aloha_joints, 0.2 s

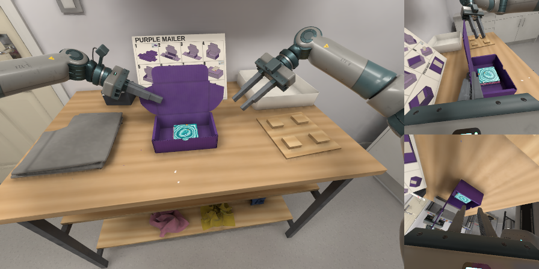R joints 84 52 -69 85 -48 85 -82, 616 -219 146, -15 76 -63, -91 -36 -22, 36. L joints 101 37 -105 79 -23 54 -75, 698 55 137, -4 -87 -50, -100 4 0, 2. Torso joints 527. Base. Camera 138 -14 458, 73 -11 -68, -16 -99 0
[1.757, 0.646, -1.827, 1.380, -0.394, 0.943, -1.312, 0.02, 1.469, 0.909, -1.211, 1.488, -0.842, 1.476, -1.424, 0.28, 0.527, 0.000, 0.000, 0.000]

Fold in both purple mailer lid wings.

[1.756, 0.646, -1.827, 1.380, -0.395, 0.942, -1.314, 0.00, 1.428, 0.875, -1.195, 1.335, -0.762, 1.437, -1.365, 0.28, 0.527, 0.000, 0.000, 0.000]
